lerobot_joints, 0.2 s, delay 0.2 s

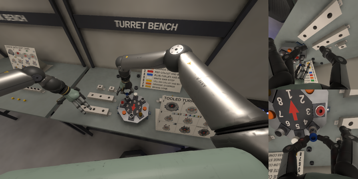R joints 96 -2 -119 66 -65 17 85, 591 17 158, 1 0 -100, 26 97 0, 17, tips 0 -18 144, 23 79 145, 0 17 146, -23 80 144. L joints 101 68 -113 106 -59 8 -22, 520 325 198, 14 -29 -95, 88 48 -2, 36, tips 0 27 145, 23 -102 129, 0 -26 146, -23 -103 129. Torso joints 852. Base. Head -5 50. Camera 133 -4 754, 64 -6 -77, -9 -100 0
{"right_j1.pos": 96.3, "right_j2.pos": -2.2, "right_j3.pos": -118.9, "right_j4.pos": 66.0, "right_j5.pos": -65.3, "right_j6.pos": 16.8, "right_j7.pos": 85.3, "right_grip.pos": 14, "right_thumb_x.pos": 0.0, "right_thumb_y.pos": -17.9, "right_thumb_z.pos": 143.8, "right_index_x.pos": 23.0, "right_index_y.pos": 78.6, "right_index_z.pos": 144.6, "right_middle_x.pos": 0.0, "right_middle_y.pos": 16.9, "right_middle_z.pos": 145.6, "right_ring_x.pos": -23.0, "right_ring_y.pos": 80.4, "right_ring_z.pos": 144.5, "left_j1.pos": 100.5, "left_j2.pos": 67.7, "left_j3.pos": -113.2, "left_j4.pos": 106.1, "left_j5.pos": -58.7, "left_j6.pos": 8.3, "left_j7.pos": -22.5, "left_grip.pos": 28, "left_thumb_x.pos": 0.0, "left_thumb_y.pos": 27.5, "left_thumb_z.pos": 145.0, "left_index_x.pos": 23.0, "left_index_y.pos": -102.4, "left_index_z.pos": 129.2, "left_middle_x.pos": 0.0, "left_middle_y.pos": -26.0, "left_middle_z.pos": 146.1, "left_ring_x.pos": -23.0, "left_ring_y.pos": -102.7, "left_ring_z.pos": 129.2, "t1.pos": 851.7, "forward.pos": 0.0, "left.pos": 0.0, "turn_left.pos": 0.0, "pan.pos": -4.9, "tilt.pos": 50.0}

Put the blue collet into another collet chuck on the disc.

{"right_j1.pos": 96.3, "right_j2.pos": -1.9, "right_j3.pos": -119.0, "right_j4.pos": 65.9, "right_j5.pos": -65.1, "right_j6.pos": 16.7, "right_j7.pos": 85.1, "right_grip.pos": 2, "right_thumb_x.pos": 0.0, "right_thumb_y.pos": 9.5, "right_thumb_z.pos": 129.4, "right_index_x.pos": 23.0, "right_index_y.pos": 79.4, "right_index_z.pos": 144.5, "right_middle_x.pos": 0.0, "right_middle_y.pos": -24.1, "right_middle_z.pos": 120.3, "right_ring_x.pos": -23.0, "right_ring_y.pos": 80.0, "right_ring_z.pos": 144.6, "left_j1.pos": 100.5, "left_j2.pos": 67.7, "left_j3.pos": -113.2, "left_j4.pos": 106.0, "left_j5.pos": -58.7, "left_j6.pos": 8.3, "left_j7.pos": -22.5, "left_grip.pos": 28, "left_thumb_x.pos": 0.0, "left_thumb_y.pos": 27.7, "left_thumb_z.pos": 145.1, "left_index_x.pos": 23.0, "left_index_y.pos": -102.3, "left_index_z.pos": 129.1, "left_middle_x.pos": 0.0, "left_middle_y.pos": -25.8, "left_middle_z.pos": 146.0, "left_ring_x.pos": -23.0, "left_ring_y.pos": -102.7, "left_ring_z.pos": 129.3, "t1.pos": 851.7, "forward.pos": -0.1, "left.pos": 0.0, "turn_left.pos": 0.0, "pan.pos": -4.8, "tilt.pos": 50.0}
